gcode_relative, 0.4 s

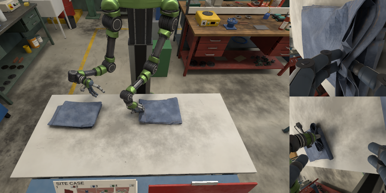R 481 -340 222, 25 62 -74, -27 -69 -67, 100, tips 0 -59 146, 12 57 147, -12 58 147. L 555 11 73, 0 77 -64, 0 -64 -77, 2, tips 0 18 143, 12 -1 146, -12 -1 146. Base. Camera 1277 -5 1114, -65 3 -76, 3 100 1

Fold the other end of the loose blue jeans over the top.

T1 G91 G1 X0.0 Y0.0 Z0.0 A0.0 B0.0 C0.0 S100.1
T2 G91 G1 X-0.4 Y-2.7 Z2.3 A0.0 B0.0 C0.0 S37.4
T2 M100 (thumb) 0.0 31.4 9.7
T2 M100 (index) 0.0 -44.2 10.1
T2 M100 (middle) 0.0 -44.6 10.1
